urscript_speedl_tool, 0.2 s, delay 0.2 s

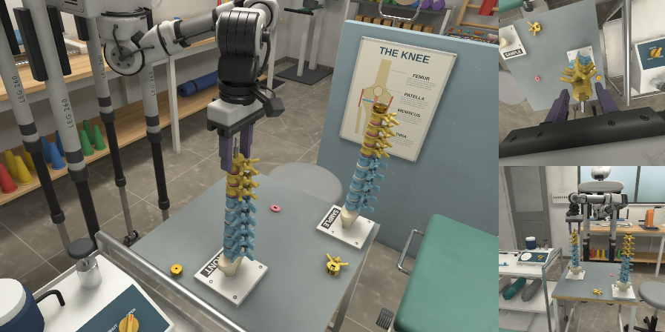R -7 347 544, 0 100 -1, -56 -1 -83, 48. Base. Camera 1407, 3 56 83, 100 -5 0

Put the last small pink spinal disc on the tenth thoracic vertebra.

speedl(in_tool([-0.137, -0.039, 0.010, 0.00, 0.00, 0.00]), a=5)
rq_move(143)
set_base([0.000, 0.000, 0.00])
